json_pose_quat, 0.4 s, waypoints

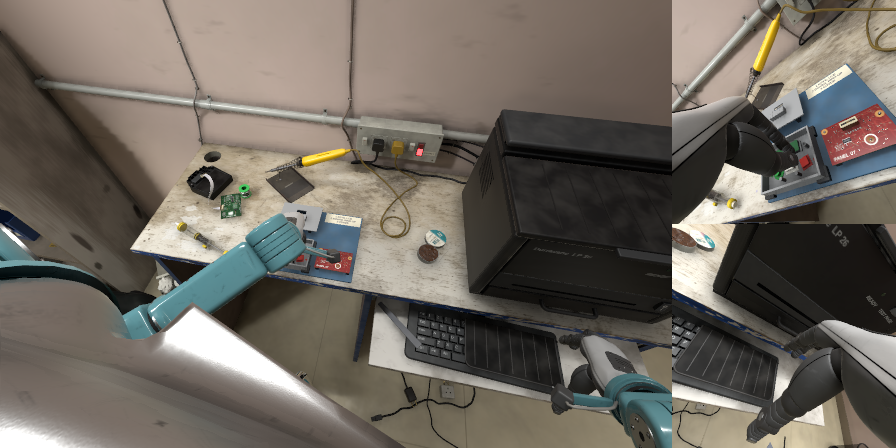R 412 -232 68, 0 0 -100, 100 0 0, 96, tips 15 -12 123, 21 106 124, 4 106 125. L 383 294 56, 2 1 -100, -80 -60 -2, 0, tips 15 -41 124, 16 -53 125, 7 -44 73. Base. Head 31 53. Camera 123 38 626, 51 31 -80, 52 -85 0
{"right": {"position": [0.412, -0.232, 0.068], "rotation": [0.000, 0.707, 0.707, 0.000], "gripper": 0.096, "thumb": [0.015, -0.012, 0.123], "index": [0.021, 0.106, 0.124], "middle": [0.004, 0.106, 0.125]}, "left": {"position": [0.383, 0.294, 0.056], "rotation": [0.010, -0.894, 0.449, -0.004], "gripper": 0.000, "thumb": [0.015, -0.041, 0.124], "index": [0.016, -0.053, 0.125], "middle": [0.007, -0.044, 0.073]}, "base": [0.000, 0.000, 0.000], "head": [0.548, 0.933]}

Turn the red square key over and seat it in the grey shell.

{"left": {"position": [0.383, 0.294, 0.055], "rotation": [0.012, -0.834, 0.552, -0.001], "gripper": 0.002, "thumb": [0.015, -0.033, 0.124], "index": [0.015, -0.061, 0.125]}, "base": [-0.001, 0.000, 0.000]}
